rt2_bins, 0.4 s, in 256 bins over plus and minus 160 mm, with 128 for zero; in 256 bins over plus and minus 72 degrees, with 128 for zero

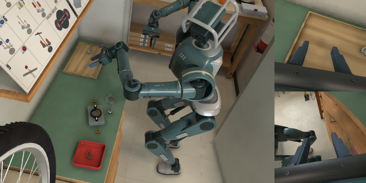R 291 -197 91, 9 81 -57, 99 -10 1, 50. L 610 -6 55, 79 3 -61, 3 -100 -1, 52. Base. Camera 361 1105 1009, -2 -70 -72, -99 -8 11

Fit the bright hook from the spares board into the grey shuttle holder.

0 128 128 128 128 128 128 140 142 56 127 128 128 121 133 128 128 128
